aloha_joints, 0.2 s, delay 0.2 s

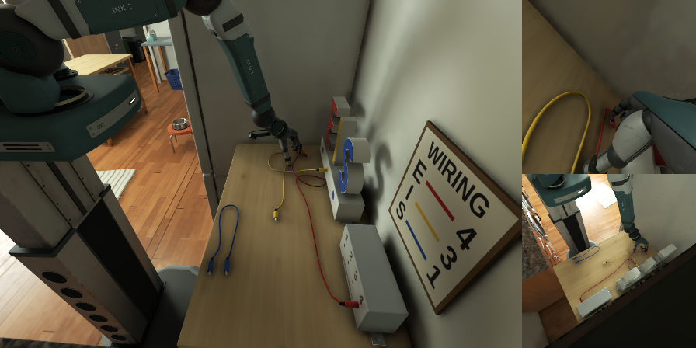R joints -32 72 89 -24 -37, 585 321 20, 35 -20 -91, 49 87 -1, 57, tips 15 -2 125, 15 96 125, 6 43 74. Torso joints 869. Base. Camera 503 -454 541, -5 78 -62, 100 5 -3
[-0.561, 1.258, 1.557, -0.421, -0.637, 0.59, 0.015, -0.002, 0.125, 0.015, 0.096, 0.125, 0.006, 0.043, 0.074, 0.869, 0.000, 0.000, 0.000]

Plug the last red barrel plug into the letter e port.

[-0.558, 1.224, 1.539, -0.333, -0.631, 0.42, 0.016, 0.009, 0.116, 0.015, 0.082, 0.112, 0.007, 0.043, 0.074, 0.869, 0.000, 0.000, 0.000]
